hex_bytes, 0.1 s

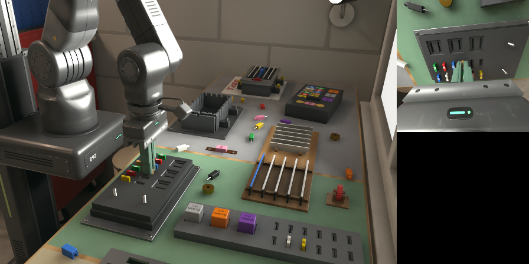R -105 416 694, 1 100 0, -33 0 -94, 4. Base. Camera 466, 0 43 90, 100 0 0

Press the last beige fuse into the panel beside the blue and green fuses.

800800800800800800D48800800800
